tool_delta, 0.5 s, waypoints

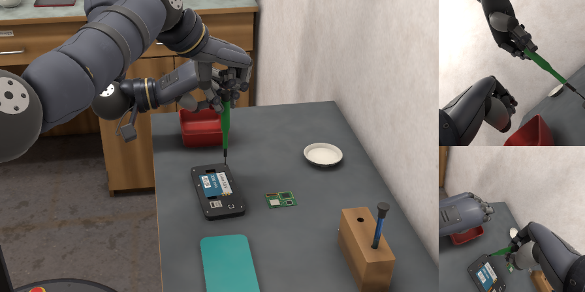R 7 470 831, 11 99 -8, 80 -4 60, 2, tips 15 35 124, 16 59 125, 6 45 63, -10 43 56, -22 42 50. L 16 526 946, 85 49 19, -51 86 6, 0, tips 21 -44 80, 18 -48 125, 6 -43 74, -10 -40 67, -22 -39 60. Base. Camera 1489, 0 56 83, 100 1 0

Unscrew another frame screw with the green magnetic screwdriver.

R499499502497502478498t502517494i503482493m500500500r500499500l500500500 L500500501t500500499i500500500m500500500r500500500l500500500 B500500500
